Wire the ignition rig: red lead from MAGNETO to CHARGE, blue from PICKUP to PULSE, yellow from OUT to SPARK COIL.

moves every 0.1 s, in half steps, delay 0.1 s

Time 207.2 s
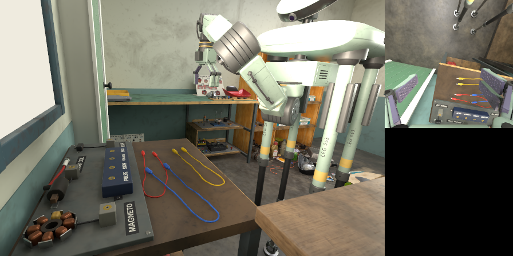C516 R515514472501600500553500415120e528484388

hold
B495500500
B482500500
B466500500
B453500500
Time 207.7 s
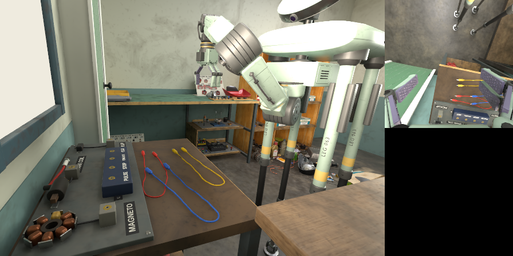C516 R518514474501600501553500415120e530484389

B449500500
B455500501
B470500501
B488500500
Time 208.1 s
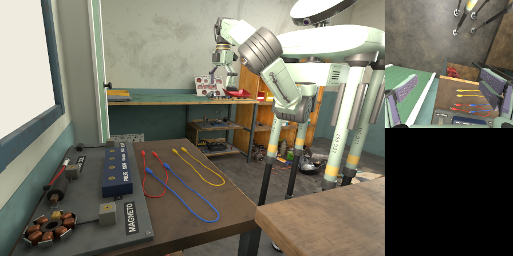C516 R535513484500600500553500415120e547484400

hold
hold
hold
hold
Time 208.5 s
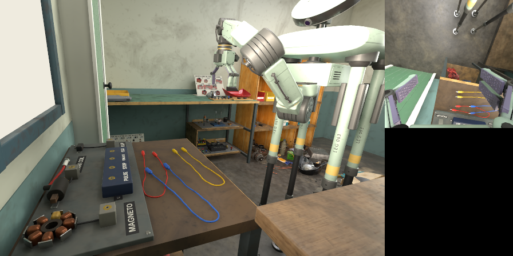C516 R535514485501600500553500415120e549484401

hold
R498500499500500500460
R496502498500494500460
R490504497500486500460
R477510492500466500460
